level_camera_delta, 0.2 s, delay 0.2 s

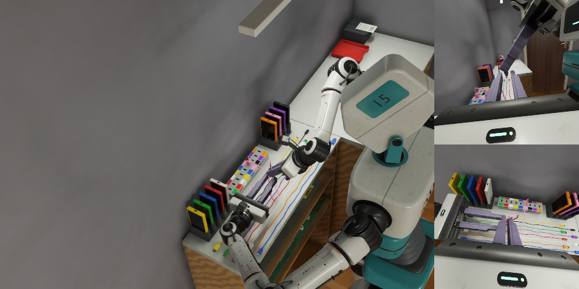R 51 1331 1111, -53 77 36, 55 0 83, 6. L 42 1356 1097, 55 0 83, 83 0 -55, 24. Base. Camera 1544, -8 72 69, 99 11 0

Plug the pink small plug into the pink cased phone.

R519494535500500500494 L465492444480490508500 B500500500
